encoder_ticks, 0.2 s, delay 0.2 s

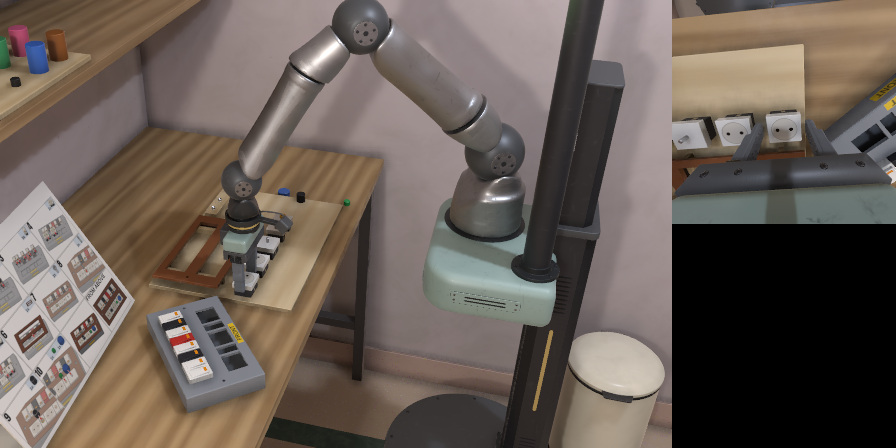R joints -23 41 1 108 -2 31 26, 494 201 47, 0 0 -100, 0 100 0, 60. Torso joints 529. Base. Camera 23 1431 996, 19 -83 -53, -97 -24 2
1787,2518,2061,3275,2029,2398,2339,60,529,0,0,2048

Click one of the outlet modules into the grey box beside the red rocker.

1783,2523,2058,3271,2027,2401,2342,7,529,0,0,2048
